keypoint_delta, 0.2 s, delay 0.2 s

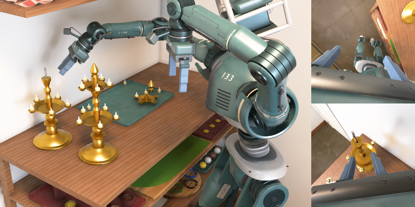R -365 606 1499, -67 71 -21, -31 -1 95, 39. L 71 453 1062, 0 100 0, -20 0 98, 110. Base. Camera 921, 1 45 89, 100 -2 0

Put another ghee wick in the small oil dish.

R514554566506509513513509488 L500500500
